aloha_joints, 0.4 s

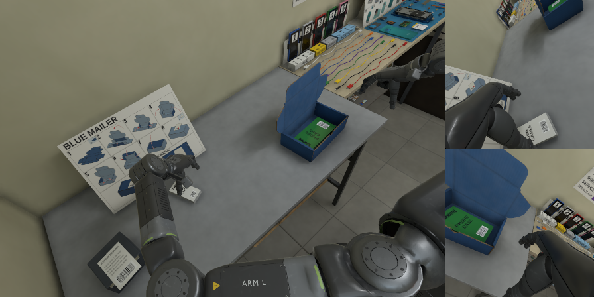R joints 35 58 -9 126 61 -90 32, 439 -291 952, 2 9 -100, 99 14 3, 96, tips 15 -11 124, 24 104 125, 6 104 125, -10 40 66, -21 39 59. L joints 85 69 -81 77 113 -61 -52, 535 423 892, 5 3 -100, -64 77 -1, 96, tips 15 9 124, 24 -103 125, 7 -103 126, -10 -40 66, -22 -39 60. Torso joints 240. Base. Camera 34 431 1575, 62 -19 -76, -45 -88 -14
[1.484, 1.212, -1.416, 1.336, 1.972, -1.059, -0.908, 1.00, 0.015, 0.009, 0.124, 0.024, -0.103, 0.125, 0.007, -0.103, 0.126, -0.010, -0.040, 0.066, -0.022, -0.039, 0.060, 0.607, 1.007, -0.161, 2.207, 1.065, -1.569, 0.554, 1.00, 0.015, -0.011, 0.124, 0.024, 0.104, 0.125, 0.006, 0.104, 0.125, -0.010, 0.040, 0.066, -0.021, 0.039, 0.059, 0.240, 0.000, 0.000, 0.000]

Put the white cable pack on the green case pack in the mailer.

[1.482, 1.090, -1.372, 1.021, 2.033, -1.195, -1.154, 1.00, 0.015, 0.010, 0.124, 0.024, -0.103, 0.125, 0.007, -0.103, 0.126, -0.010, -0.040, 0.066, -0.021, -0.039, 0.059, 0.606, 1.008, -0.160, 2.209, 1.066, -1.569, 0.555, 1.00, 0.015, -0.011, 0.123, 0.024, 0.104, 0.124, 0.006, 0.104, 0.125, -0.010, 0.040, 0.066, -0.022, 0.039, 0.060, 0.240, 0.000, 0.000, 0.000]
